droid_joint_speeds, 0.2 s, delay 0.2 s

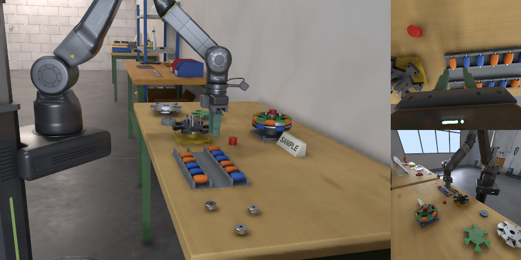R joints 50 44 88 0 48 -10, 326 -423 82, 0 0 -100, -64 -76 0, 34. Torso joints 480. Base. Camera -584 -1010 388, 78 56 -27, 59 -80 3

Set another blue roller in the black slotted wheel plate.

[0.05, 0.13, -0.02, 0.00, -0.11, -0.05, 0.69, 0.000, 0.000, 0.000, 0.00]
